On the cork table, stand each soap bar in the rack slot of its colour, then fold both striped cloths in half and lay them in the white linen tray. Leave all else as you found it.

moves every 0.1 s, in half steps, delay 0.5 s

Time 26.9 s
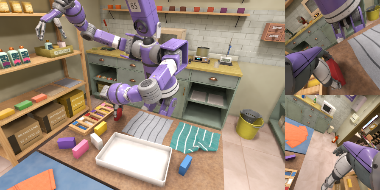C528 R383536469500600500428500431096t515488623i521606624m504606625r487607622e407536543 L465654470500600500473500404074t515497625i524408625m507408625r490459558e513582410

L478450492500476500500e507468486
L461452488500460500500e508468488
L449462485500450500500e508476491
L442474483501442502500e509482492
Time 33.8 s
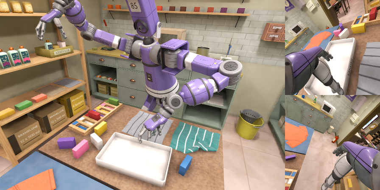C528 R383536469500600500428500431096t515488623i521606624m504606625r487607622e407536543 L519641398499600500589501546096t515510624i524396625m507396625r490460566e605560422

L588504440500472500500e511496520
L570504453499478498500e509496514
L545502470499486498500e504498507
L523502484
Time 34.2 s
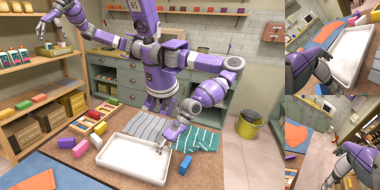C528 R383536469500600500428500431096t515488623i521606624m504606625r487607622e407535543 L542643382499600500575501566096t515510624i524396625m507396625r490460566e615557434

L509502495500498500500
hold
hold
hold
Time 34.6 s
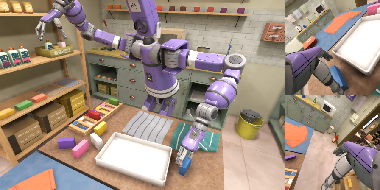C528 R383535469500600500428500431096t515488623i521606624m504606625r487607622e407535543 L557644372499600500564501577096t515510624i524396625m507396625r490460566e616555436

L497512503500498497500
L495526507
L498536507
L500540503500498500500t500497501i500502501m500502500
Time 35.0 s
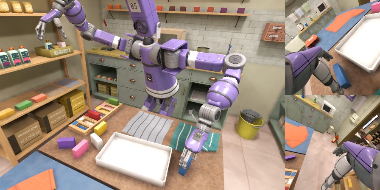C528 R383536469500600500428500431096t515488623i521606624m504606625r487607622e407536543 L559644372499600500563501578096t515510624i524396625m507396625r490460566e616555437

L498534501
L500524500
Lt500499500
hold
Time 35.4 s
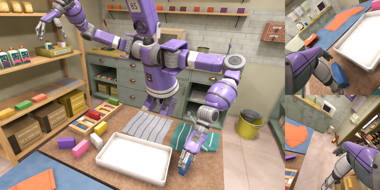C528 R383536469500600500428500431096t515488623i521606624m504606625r487607622e407536543 L558648372501600500562500578096t515510624i524396625m507396625r490460566e616557436

hold
Lt500496500i500503500m500506500
Lt500490500i500509500m500511500
Lt500488500i500509499m500512500
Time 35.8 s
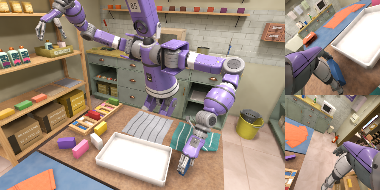C528 R383536469500600500428500431096t515488623i521606624m504606625r487607622e407536543 L558654373501600500561500579094t515507624i524398626m507398625r490460566e614559433

Lt500490500i500509499m500505500
Lt500499500i500498500m500501500
L500500500t500485501i499504501m500507500r500500498
Lt501469499i499512502m499515499r500500497
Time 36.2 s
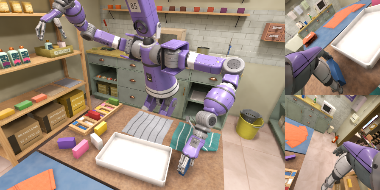C528 R383536469500600500428500431096t515488623i521606624m504606625r487607622e407536543 L558654373501600500561500579085t515503625i524403626m507403625r490460566e614559433

Lt502459495i499519501m499521498
Lm499521497r500500497
Lt502461494i499520500m500522497r500500497
hold
